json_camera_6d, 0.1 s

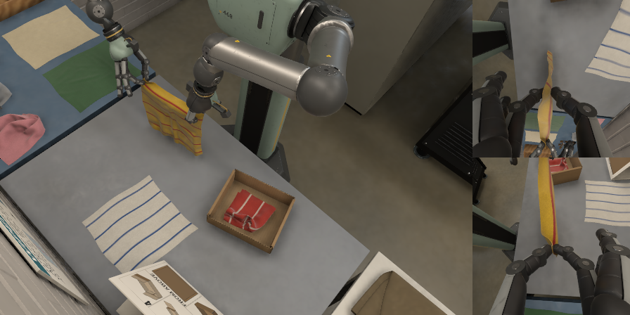R -299 -254 1234, 42 75 52, -60 65 -46, 0, tips 0 -6 145, 23 78 145, 0 9 148, -23 87 141. L -121 -123 1174, -22 40 89, -61 65 -44, 0, tips 0 8 146, 23 -77 145, 0 -9 148, -23 -77 145. Base. Camera 1202, 8 -50 -86
{"right": {"position": [-0.299, -0.254, 1.234], "rotation": [0.684, 0.122, -0.720, -0.600, 0.655, -0.459], "gripper": 0.000, "thumb": [0.000, -0.006, 0.145], "index": [0.023, 0.078, 0.145], "middle": [0.000, 0.009, 0.148], "ring": [-0.023, 0.087, 0.141]}, "left": {"position": [-0.121, -0.123, 1.174], "rotation": [0.760, 0.642, -0.103, -0.612, 0.654, -0.444], "gripper": 0.000, "thumb": [0.000, 0.008, 0.146], "index": [0.023, -0.077, 0.145], "middle": [0.000, -0.009, 0.148], "ring": [-0.023, -0.077, 0.145]}, "base": [0.000, 0.000, 0.000]}

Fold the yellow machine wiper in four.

{"right": {"position": [-0.309, -0.239, 1.235], "rotation": [0.683, 0.122, -0.720, -0.601, 0.653, -0.460], "gripper": 0.000, "thumb": [0.000, 0.011, 0.136], "index": [0.023, 0.078, 0.145], "middle": [0.000, -0.019, 0.133], "ring": [-0.023, 0.089, 0.140]}, "left": {"position": [-0.131, -0.107, 1.174], "rotation": [0.760, 0.642, -0.103, -0.612, 0.653, -0.446], "gripper": 0.000, "thumb": [0.000, -0.011, 0.136], "index": [0.023, -0.077, 0.145], "middle": [0.000, 0.019, 0.132], "ring": [-0.023, -0.077, 0.145]}, "base": [0.000, 0.000, 0.000]}
